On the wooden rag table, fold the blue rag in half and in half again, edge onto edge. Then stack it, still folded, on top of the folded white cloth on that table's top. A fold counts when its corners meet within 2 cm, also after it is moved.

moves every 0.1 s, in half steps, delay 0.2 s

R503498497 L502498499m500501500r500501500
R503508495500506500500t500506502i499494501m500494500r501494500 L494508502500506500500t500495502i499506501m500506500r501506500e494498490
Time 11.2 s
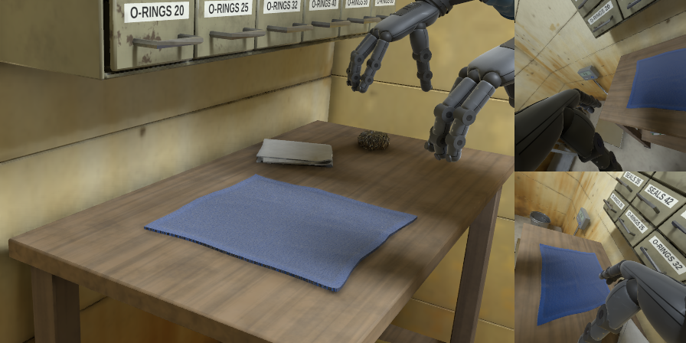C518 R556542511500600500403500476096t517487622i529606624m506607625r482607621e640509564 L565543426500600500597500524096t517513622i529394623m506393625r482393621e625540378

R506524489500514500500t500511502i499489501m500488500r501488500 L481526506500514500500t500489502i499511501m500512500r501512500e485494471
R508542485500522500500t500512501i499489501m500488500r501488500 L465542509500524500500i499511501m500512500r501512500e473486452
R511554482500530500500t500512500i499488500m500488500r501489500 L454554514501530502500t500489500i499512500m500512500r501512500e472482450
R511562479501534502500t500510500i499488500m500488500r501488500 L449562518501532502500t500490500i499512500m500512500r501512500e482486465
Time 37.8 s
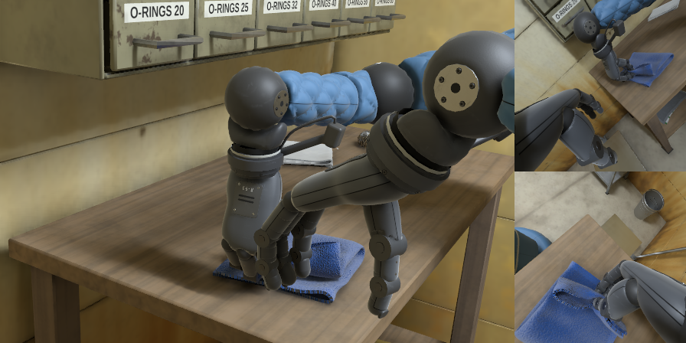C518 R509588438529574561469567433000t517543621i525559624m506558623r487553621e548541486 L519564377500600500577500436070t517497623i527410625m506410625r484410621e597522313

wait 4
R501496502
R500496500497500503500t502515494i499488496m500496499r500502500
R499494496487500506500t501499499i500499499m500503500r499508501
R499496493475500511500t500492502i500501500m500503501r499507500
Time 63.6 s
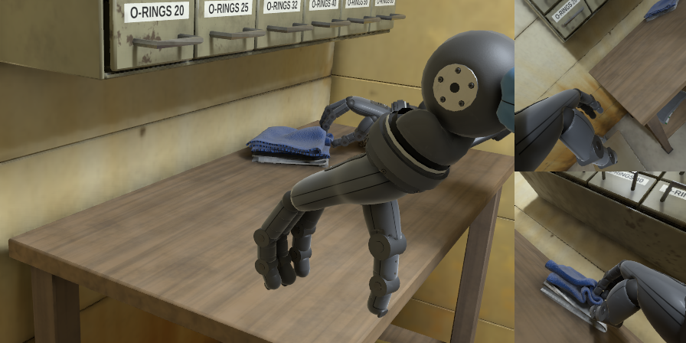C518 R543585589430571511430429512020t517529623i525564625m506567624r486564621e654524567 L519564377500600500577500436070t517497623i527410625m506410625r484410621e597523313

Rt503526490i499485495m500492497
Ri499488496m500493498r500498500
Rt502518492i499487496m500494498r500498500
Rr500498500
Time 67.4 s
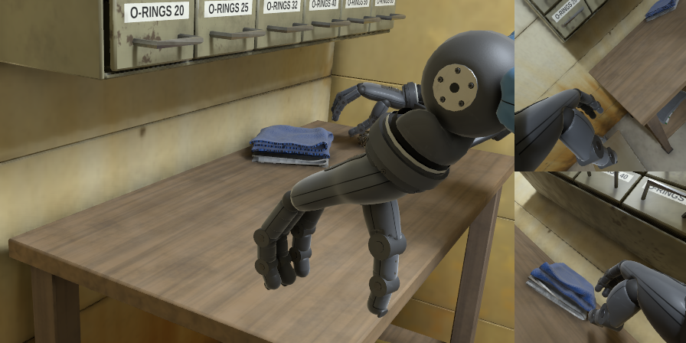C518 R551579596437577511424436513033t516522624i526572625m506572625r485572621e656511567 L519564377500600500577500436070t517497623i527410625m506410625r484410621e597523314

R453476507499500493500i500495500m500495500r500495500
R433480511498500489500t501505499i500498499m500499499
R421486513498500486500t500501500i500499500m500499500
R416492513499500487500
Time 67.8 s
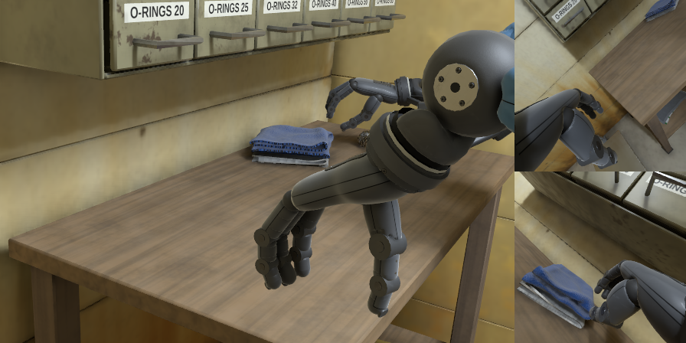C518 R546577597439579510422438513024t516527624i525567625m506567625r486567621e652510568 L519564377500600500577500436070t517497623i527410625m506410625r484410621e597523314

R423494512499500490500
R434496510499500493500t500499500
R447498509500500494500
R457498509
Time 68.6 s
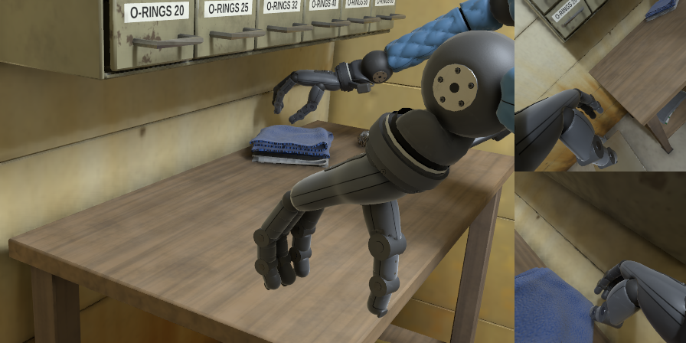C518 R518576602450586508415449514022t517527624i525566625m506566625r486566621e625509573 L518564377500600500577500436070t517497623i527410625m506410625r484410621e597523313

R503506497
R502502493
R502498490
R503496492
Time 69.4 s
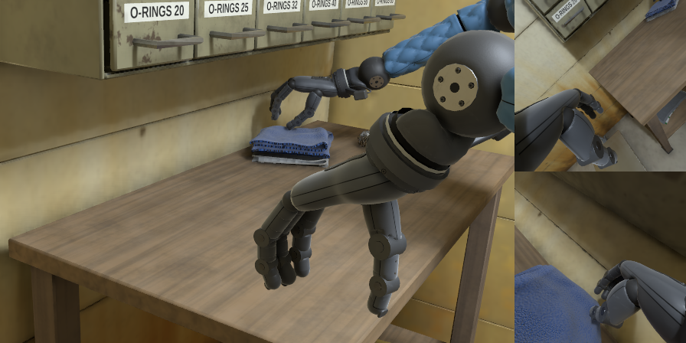C518 R517580601450586508415449515022t517527624i525566625m506566625r486566621e625512573 L519564377500600500577500436070t517497623i527410625m506410625r484410621e597523313

R502498499
R503500497
R502500493
R502498490
R502496487
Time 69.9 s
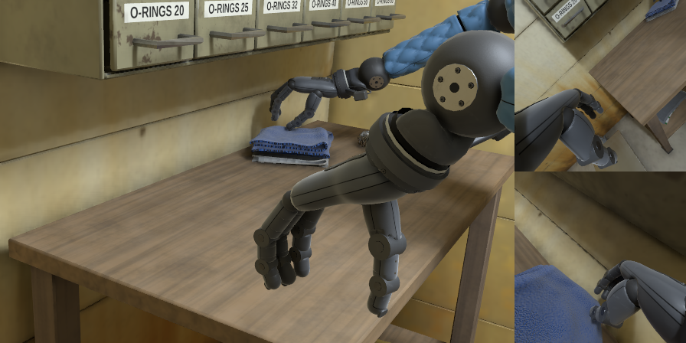C518 R517580600450586508415449515022t517527624i525566625m506566625r486566621e625512573 L519564377500600500577500436070t517497623i527410625m506410625r484410621e597523313

R502496487
R503498492
hold
hold
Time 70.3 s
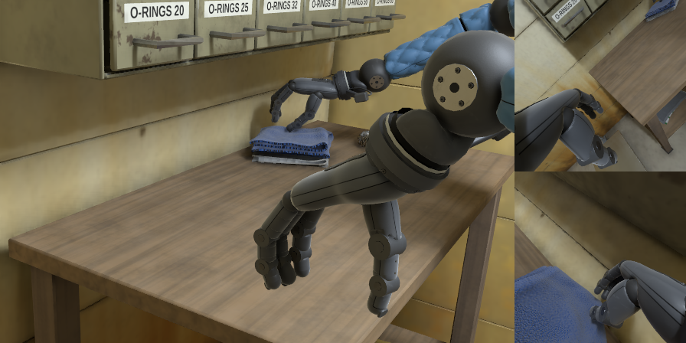C518 R517580598450586509415449515022t517528624i525566625m506566625r486566621e626514573 L519564377500600500577500436070t517497623i527410625m506410625r484410621e597523313

hold
R500498497
R502500496
R502500493
R502498490
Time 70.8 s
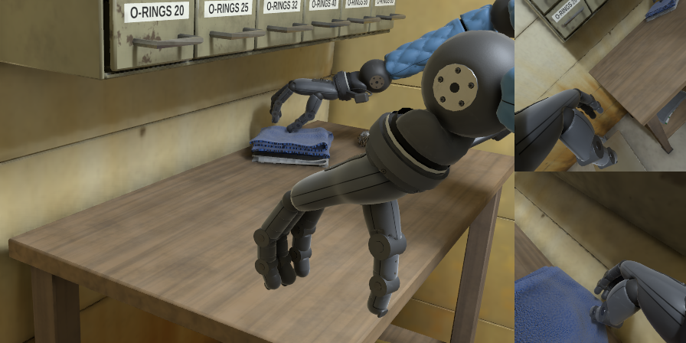C518 R518581598450586508415449515022t517528624i525566625m506566625r486566621e627514573 L519564377500600500577500436070t517497623i527410625m506410625r484410621e597523313

R502498490
R503498492
hold
hold
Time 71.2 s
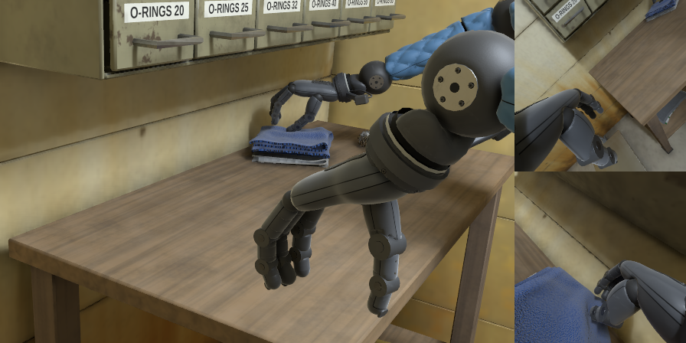C518 R517581596450586508415449515022t516528624i525566625m506566625r486566621e628516573 L519564377500600500577500436070t517497623i527410625m506410625r484410621e597523313

Rt501499500
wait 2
R503496495
R504496489
R504496489
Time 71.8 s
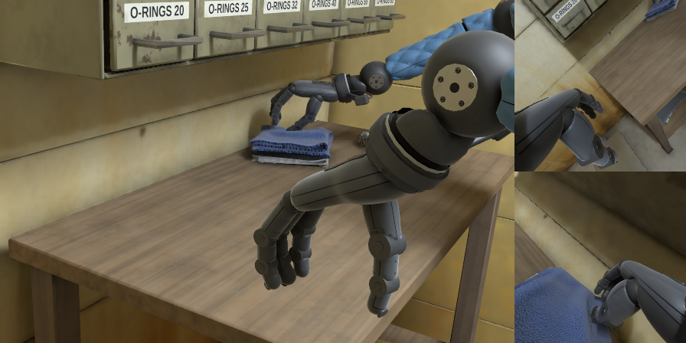C518 R517581596450586508415449515022t517528623i525566625m506566625r486566621e628516573 L519564377500600500577500436070t517497623i527410625m506410625r484410621e597523313

R504498489
hold
hold
hold
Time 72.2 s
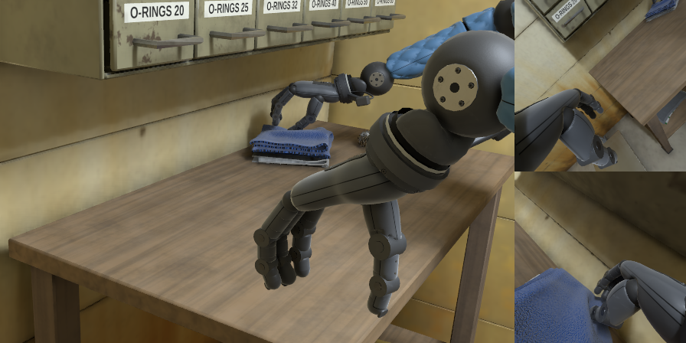C518 R518581594450586509415449515022t517528623i525566625m506566625r486566621e628515573 L519564377500600500577500436070t517497623i527410625m506410625r484410621e597523313

R505474493501500502500t501495501i500504500m500504500r500504500
R511456485501500504500t501494501
R528456465m500503500
R545466445500500503500t499499500
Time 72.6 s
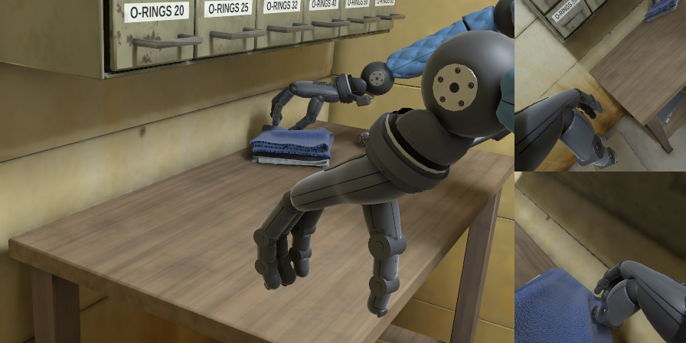C518 R518580593450586509415449515024t517527624i525567625m506567625r486567621e629514573 L518564377500600500577500436070t517497623i527410625m506410625r484410621e597523313

R554478431
R560488426t499501499e531452486
R560496426
R558500430
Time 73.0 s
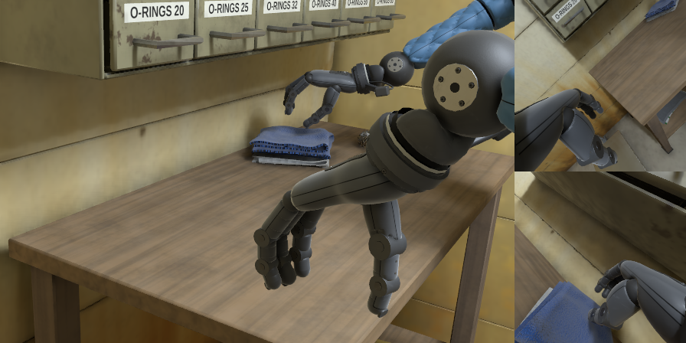C518 R526573582448585509416447515031t517523624i526570625m506570625r485570621e634501571 L519564377500600500577500436070t517497623i527410625m506410625r484410621e597523313

R546514446
R532528467
R515536484
R505532493
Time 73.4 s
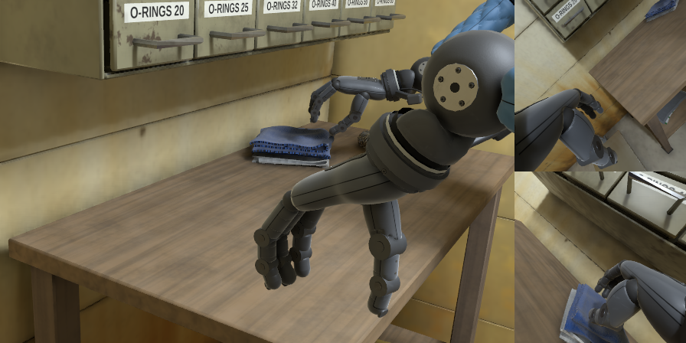C518 R538574568448585509416447515030t517523623i526570625m506570625r485570621e639494568 L519564377500600500577500436070t517497623i527410625m506410625r484410621e597523313

R502520499
Re500512503
hold
hold
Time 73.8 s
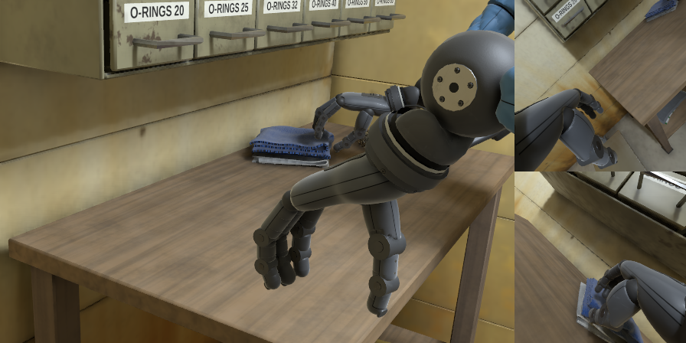C518 R539581566448585509416447515030t517523623i526570625m506570625r485570621e636497570 L518564377500600500577500436070t517497623i527410625m506410625r484410621e597523313

R500498500t500501500i500497500m500498500r500498500
R498502501t500503500m500499500r500495500
R498504501t501512498i499493499m500496499
R500502500t500504500i500496500m500495500r500496500
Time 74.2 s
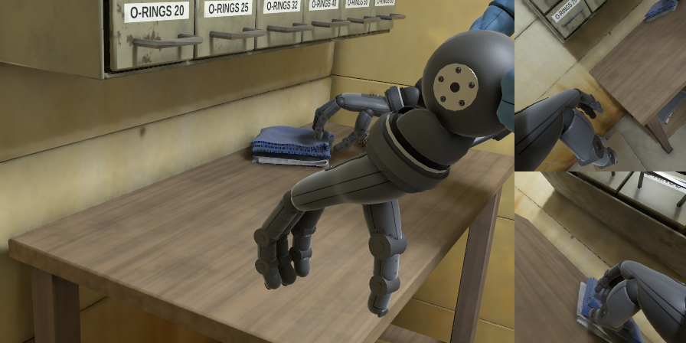C518 R539581566448585509416447515030t517523623i526570625m506570625r485570621e637498570 L519564377500600500577500436070t517497623i527410625m506410625r484410621e597523313

R499502498t500503500i500496500r500496500
R499502498t500500501i500496500m500496500r500494500
R500502500t500502501i500495500m500495500
Rt500503500
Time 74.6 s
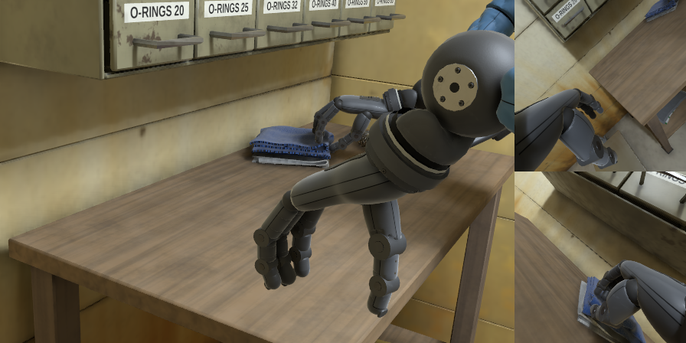C518 R538583567448585509416447515018t517530623i525564625m506565625r486564621e636499570 L519564377500600500577500436070t517497623i527410625m506410625r484410621e597523313

R502498499i500499500m500499500
Rt501511497i499494498m500497499r500495500
Rt502521493i499488496m500494498
Rt503526489i499485494m500492497
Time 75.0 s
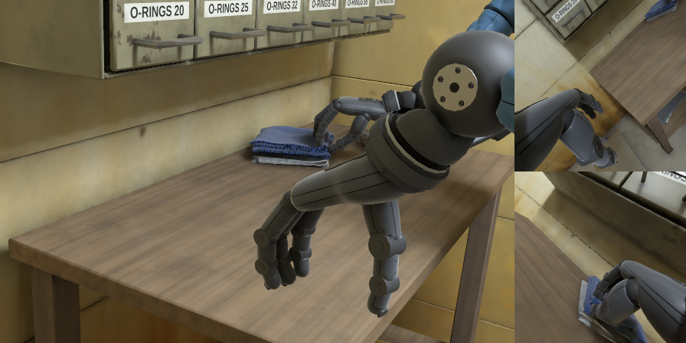C518 R538583567448585509416447515011t517532623i525559625m506560625r486560621e635499570 L519564377500600500577500436070t517497623i527410625m506410625r484410621e597523313

Rr500497500
Ri499486495m500494498
Rt503520491
Rt503521491i499485494r500498500
Ri499484493m500494497
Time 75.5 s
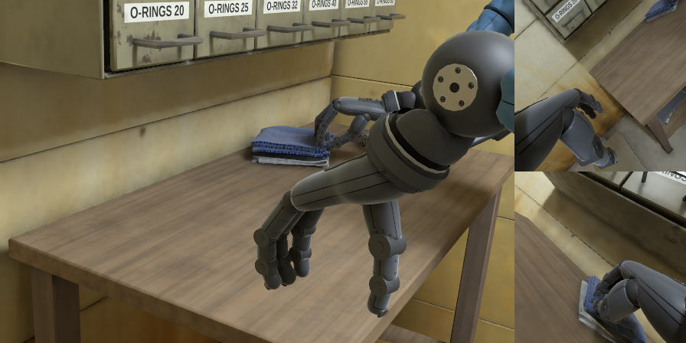C518 R538583567448585509416447515000t517540621i524556624m506556624r487554621e635500570 L519564377500600500577500436070t517497623i527410625m506410625r484410621e597523313

Rt503522490m500493497r500498500
R504492499
R506488498
R506484498
R507486496t503522490
R507488496
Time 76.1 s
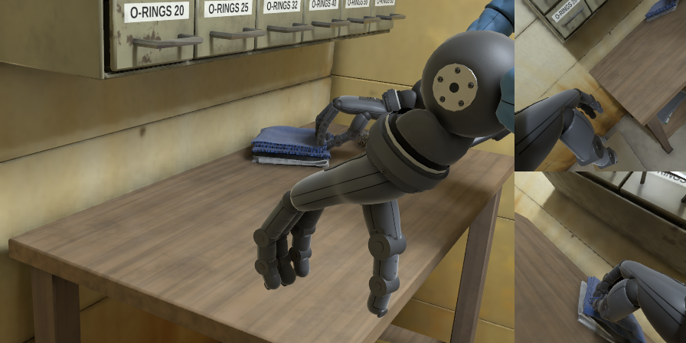C518 R538582567448585509416447515000t517541622i524556624m506556624r487551621e636499570 L519564377500600500577500436070t517497623i527410625m506410625r484410621e597523313

R507488496
R507492496
R507494496
hold
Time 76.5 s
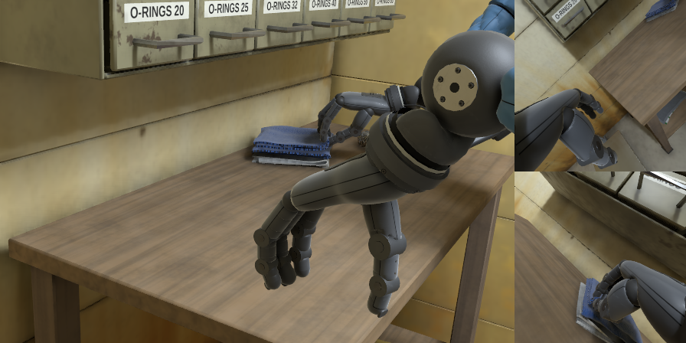C518 R539580566448585509416447515000t517541622i524556624m506556624r487551621e637497569 L519564377500600500577500436070t517497623i527410625m506410625r484410621e597523313

hold
hold
R500500500
R500504500
R500508500
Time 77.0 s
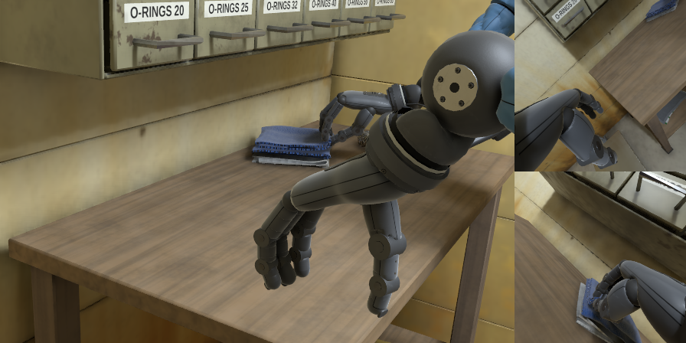C518 R540580566448585509416447515000t517541622i524556624m506556624r487551621e638497569 L519564377500600500577500436070t517497623i527410625m506410625r484410621e597523313

R501508502
R500508503
R500506500
hold
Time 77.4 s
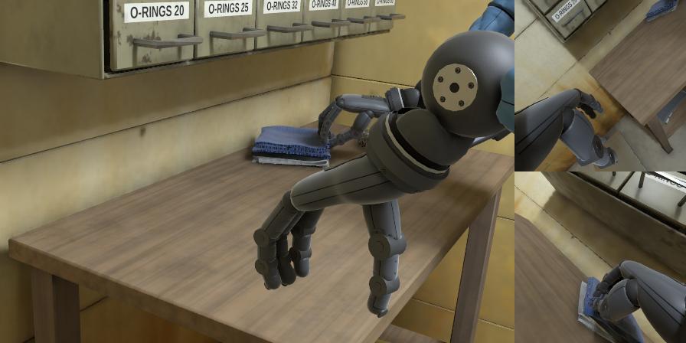C518 R539582566448585509416447515000t517541622i524556624m506556624r487551621e637498570 L519564377500600500577500436070t517497623i527410625m506410625r484410621e597523313

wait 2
Rt503519492i499486495m500495498r500502500
Rt501504498i500498499m500504500r499508500
Rt500487501i501511500m500512500r498518500
Rt500481502i501514500m500515501r499515500
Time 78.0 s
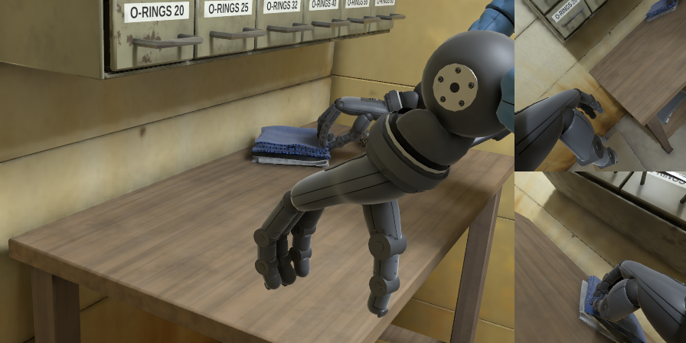C518 R539583566448585509416447515000t517541622i524556624m506556624r487552621e636499570 L519564377500600500577500436070t517497623i527410625m506410625r484410621e597523313

Rt500479502i502516500m500513501r499509499
Rt500489501i501508500m500506500r499506500
Rm500502500
hold
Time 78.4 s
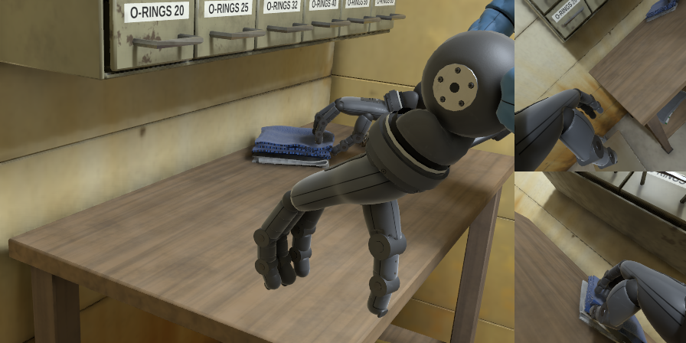C518 R539583566448585509416447515028t517525623i526569624m506570625r486568621e636499570 L519564377500600500577500436070t517497623i527410625m506410625r484410621e597523313

Rt500501500
R503494500r500501500
hold
R504492499
R506492498
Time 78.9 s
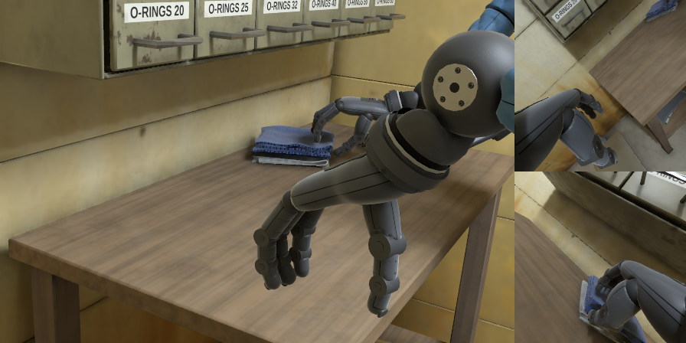C518 R539583566448585509416447515035t517521623i526572624m506572625r485572621e636499570 L519564377500600500577500436070t517497623i527410625m506410625r484410621e597523313

R506490498
R506488498
R506486498
R510478499t500497500i500503500m500503500r500503500
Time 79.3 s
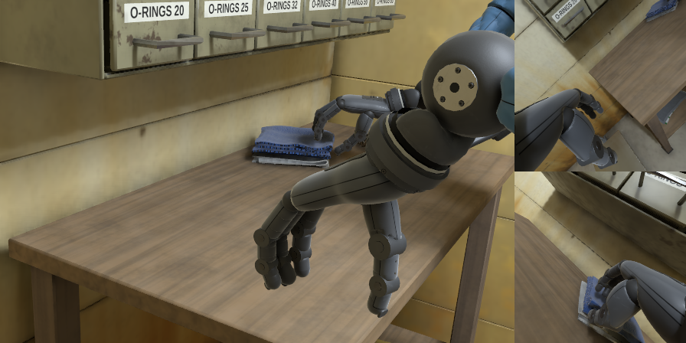C518 R540582566448585509416447515034t517522623i526572624m506572625r485572621e637498570 L519564377500600500577500436070t517497623i527410625m506410625r484410621e597523313

R513466499
R525450502t500494500i500505500m500506500r499506500
R545438503t500490500i501509500m500510500r499510500e567466473
R568436504t500485500i501514500m500514500r499513500
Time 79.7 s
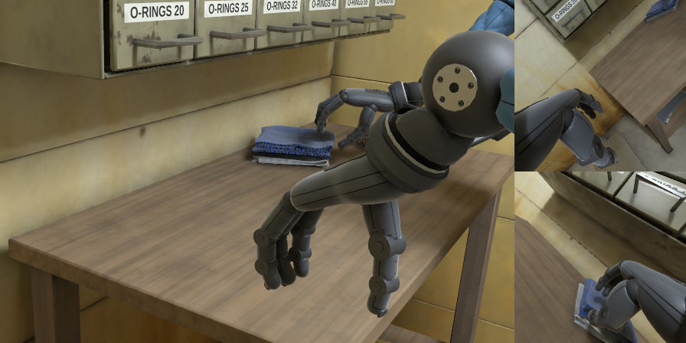C518 R541578566448585509416447515038t517520623i526574624m506574625r485574621e640495568 L518564377500600500577500436070t517497623i527410625m506410625r484410621e597523313

R583444507t500483500i502517500m500516500r499515500
R578458506r499512500
R556472506e563498460
R541482507500500500500e500450473
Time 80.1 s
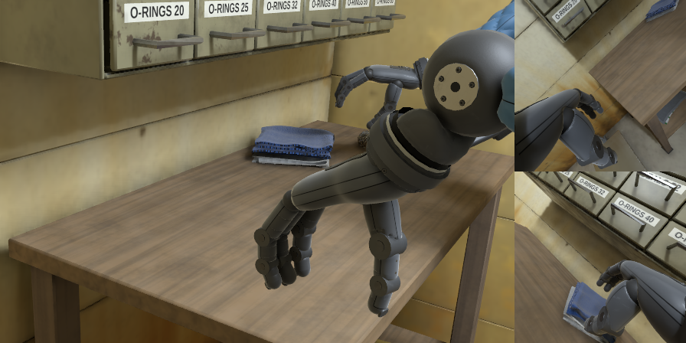C518 R554565567448585509416447514067t517505624i527589625m506589625r484588622e658488560 L519564377500600500577500436070t517497623i527410625m506410625r484410621e597523313

R537482505m500501500e439398479
R535482501e402382477
R538480501e383396476 L503498497
R541480501e376416474
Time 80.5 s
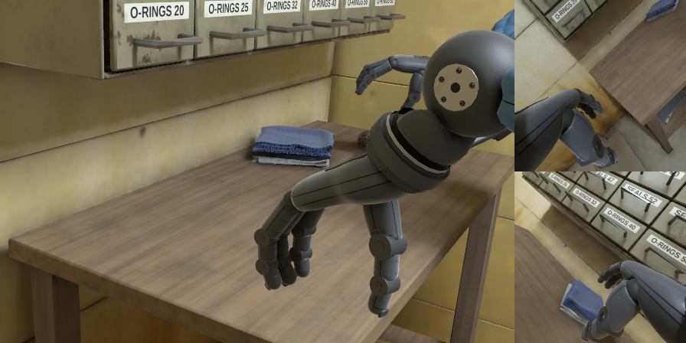C518 R565560569448585509416447514079t517499623i528595624m506595625r483595621e661477552 L519564377500600500577500436070t517497623i527410625m506410625r484410621e597523314

R537482502e395444478
R520490501e443478489 L503498500
R508496501
hold
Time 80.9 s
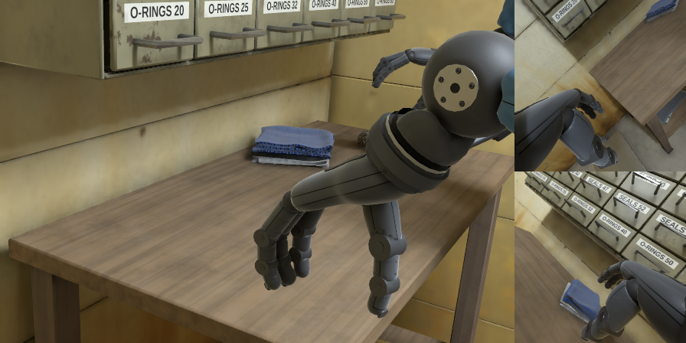C518 R572557569448585509416447514080t517499623i528595624m506595625r483595621e637459547 L519564377500600500577500436070t517497623i527410625m506410625r484410621e597523313

hold
hold
hold
hold
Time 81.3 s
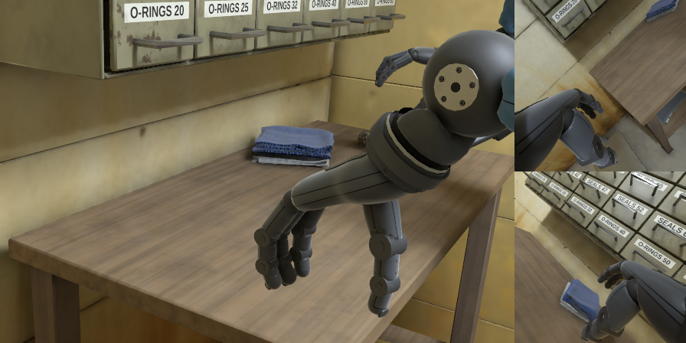C518 R573557569448585509416447514080t517499623i528595624m506595625r483595621e635458546 L519564377500600500577500436070t517497623i527410625m506410625r484410621e597523313

hold
hold
hold
hold
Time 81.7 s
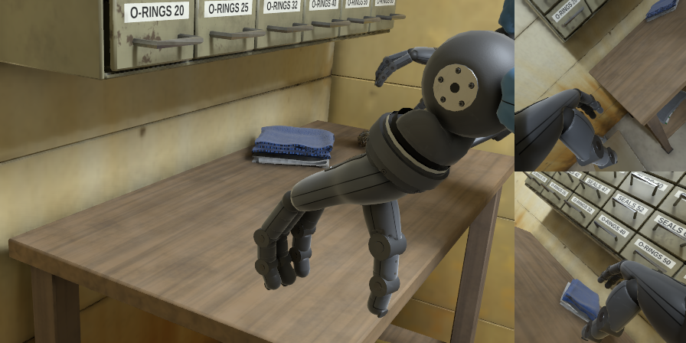C518 R573557569448585509416447514080t517499623i528595624m506595625r483595621e635458546 L519564377500600500577500436070t517497623i527410625m506410625r484410621e597523313

hold
hold
hold
hold
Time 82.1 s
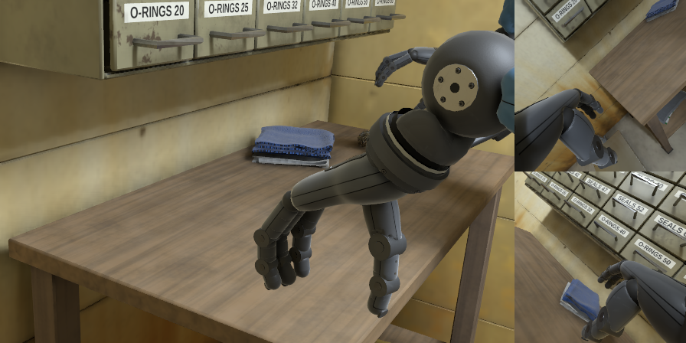C518 R573557569448585509416447514080t517499623i528595624m506595625r483595621e635458546 L519564377500600500577500436070t517497623i527410625m506410625r484410621e597523313

done
